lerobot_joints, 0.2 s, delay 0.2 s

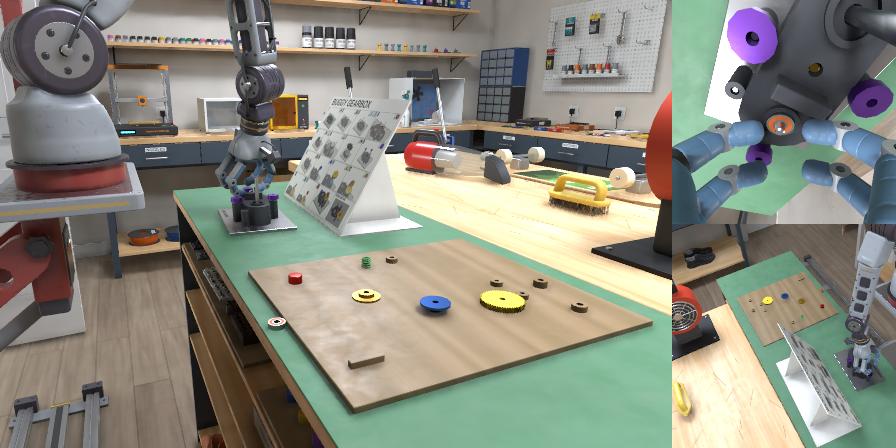R joints -17 35 137 69 21 105, 545 192 60, -10 33 -94, -91 -41 -4, 28, tips 19 -22 130, 18 22 131, -18 22 131, -18 -22 130. Torso joints 520. Base. Camera 287 -894 289, 40 88 -27, 91 -41 0
{"j1.pos": -17.4, "j2.pos": 35.3, "j3.pos": 136.8, "j4.pos": 69.4, "j5.pos": 21.4, "j6.pos": 105.1, "grip.pos": 22, "thumb_x.pos": 18.7, "thumb_y.pos": -22.2, "thumb_z.pos": 130.2, "index_x.pos": 18.4, "index_y.pos": 21.8, "index_z.pos": 130.9, "middle_x.pos": -18.4, "middle_y.pos": 21.9, "middle_z.pos": 130.6, "ring_x.pos": -18.4, "ring_y.pos": -21.8, "ring_z.pos": 130.4, "t1.pos": 519.9, "forward.pos": 0.0, "left.pos": 0.0, "turn_left.pos": 0.0}

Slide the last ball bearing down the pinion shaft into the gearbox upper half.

{"j1.pos": -13.8, "j2.pos": 27.3, "j3.pos": 138.6, "j4.pos": 52.4, "j5.pos": 25.4, "j6.pos": 117.0, "grip.pos": 22, "thumb_x.pos": 18.7, "thumb_y.pos": -22.1, "thumb_z.pos": 130.2, "index_x.pos": 18.4, "index_y.pos": 22.8, "index_z.pos": 130.8, "middle_x.pos": -18.4, "middle_y.pos": 21.6, "middle_z.pos": 130.7, "ring_x.pos": -18.4, "ring_y.pos": -21.4, "ring_z.pos": 130.5, "t1.pos": 519.9, "forward.pos": 0.0, "left.pos": -0.1, "turn_left.pos": 0.0}
